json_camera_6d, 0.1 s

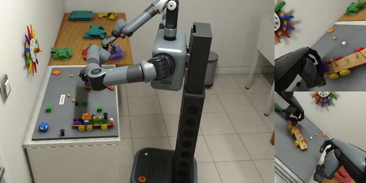R -205 -257 2066, -3 83 56, -98 9 -19, 25, tips 17 18 108, 27 75 109, 6 44 75, -13 40 67. L -308 -64 1882, -2 83 56, 100 6 -5, 13, tips 17 -25 108, 26 -65 109, 6 -45 64, -14 -42 56. Base. Camera 1073, 3 -83 -55
{"right": {"position": [-0.205, -0.257, 2.066], "rotation": [0.208, 0.553, -0.807, -0.978, 0.095, -0.187], "gripper": 0.025, "thumb": [0.017, 0.018, 0.108], "index": [0.027, 0.075, 0.109], "middle": [0.006, 0.044, 0.075], "ring": [-0.013, 0.040, 0.067]}, "left": {"position": [-0.308, -0.064, 1.882], "rotation": [0.073, -0.555, 0.829, 0.997, 0.060, -0.048], "gripper": 0.013, "thumb": [0.017, -0.025, 0.108], "index": [0.026, -0.065, 0.109], "middle": [0.006, -0.045, 0.064], "ring": [-0.014, -0.042, 0.056]}, "base": [0.000, 0.000, 0.000]}

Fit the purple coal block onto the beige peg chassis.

{"right": {"position": [-0.204, -0.257, 2.066], "rotation": [0.208, 0.553, -0.806, -0.978, 0.095, -0.188], "gripper": 0.025, "thumb": [0.017, 0.018, 0.107], "index": [0.027, 0.075, 0.109], "middle": [0.006, 0.044, 0.075], "ring": [-0.013, 0.041, 0.066]}, "left": {"position": [-0.309, -0.062, 1.882], "rotation": [0.074, -0.555, 0.828, 0.997, 0.061, -0.048], "gripper": 0.000, "thumb": [0.018, -0.033, 0.105], "index": [0.025, -0.056, 0.105], "middle": [0.006, -0.045, 0.064], "ring": [-0.013, -0.042, 0.056]}, "base": [0.000, 0.000, 0.000]}
